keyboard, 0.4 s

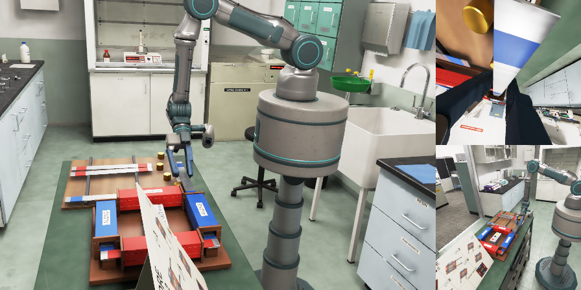R -67 545 1177, 20 67 -72, 96 0 27, 29. Base. Camera 1492, 2 35 94, 100 -6 0

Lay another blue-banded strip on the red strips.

> d1 s5 x29
